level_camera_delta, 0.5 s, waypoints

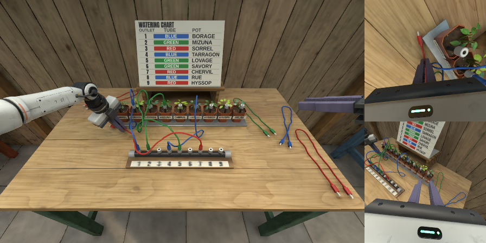R 380 292 363, -45 56 70, 84 0 54, 24. L -289 548 492, 17 97 20, 44 -26 86, 4. Base. Head 0 45. Camera 577, 0 71 70, 100 0 0

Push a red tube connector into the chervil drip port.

R500500500 L497495495500500500496
